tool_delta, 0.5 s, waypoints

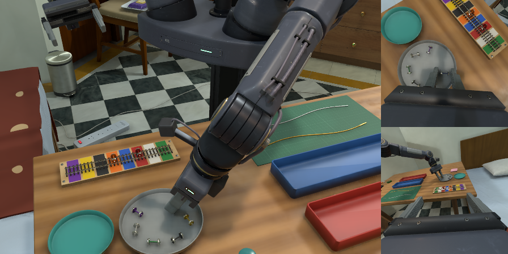R -273 333 852, 45 29 -85, -89 13 -43, 110. L -24 499 462, -43 88 18, 38 0 93, 30. Camera 523, 0 59 81, 100 0 0

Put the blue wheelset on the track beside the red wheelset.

R500500500500500500500 L498499503
